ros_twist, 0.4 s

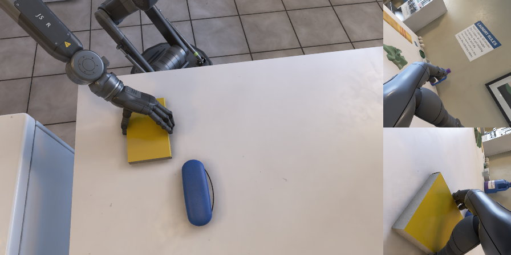R 387 -527 12, 38 -35 -86, 70 71 2, 96, tips 15 -15 121, 21 112 121, 4 109 124, -13 107 121, -28 103 103. L 465 -63 416, 50 -85 16, -87 -50 5, 96, tips 15 12 123, 21 -106 124, 4 -106 125, -13 -107 122, -28 -104 102. Camera 650 -682 639, -25 33 -91, 80 60 0

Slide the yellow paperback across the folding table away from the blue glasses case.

right_twist: {linear: {x: 0.016, y: -0.005, z: 0.091}, angular: {x: 0.00, y: 0.00, z: 0.00}}
right_gripper: {position: 0.096}
right_thumb: {thumb_x: 0.000, thumb_y: -0.019, thumb_z: -0.006}
right_index: {index_x: 0.000, index_y: 0.027, index_z: -0.011}
right_middle: {middle_x: 0.000, middle_y: 0.012, middle_z: -0.003}
right_ring: {ring_x: 0.000, ring_y: 0.014, ring_z: -0.007}
right_little: {little_x: 0.000, little_y: 0.007, little_z: -0.005}
left_twist: {linear: {x: 0.000, y: -0.001, z: 0.000}, angular: {x: 0.00, y: 0.00, z: 0.00}}
left_gripper: {position: 0.096}
left_thumb: {thumb_x: 0.000, thumb_y: 0.000, thumb_z: 0.000}
left_index: {index_x: 0.000, index_y: 0.000, index_z: 0.000}
left_middle: {middle_x: 0.000, middle_y: 0.000, middle_z: 0.000}
left_ring: {ring_x: 0.000, ring_y: 0.000, ring_z: 0.000}
left_little: {little_x: 0.000, little_y: 0.000, little_z: 0.000}
